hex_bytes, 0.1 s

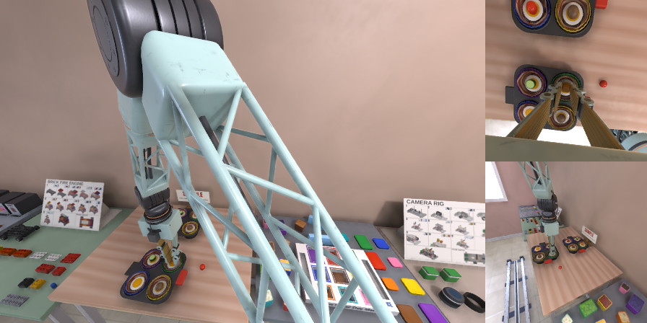R -303 673 446, 0 100 0, 99 0 -15, 24. Base. Camera 1597, 0 44 90, 100 0 0

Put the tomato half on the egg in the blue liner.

8068267A1800800800DCF800800800
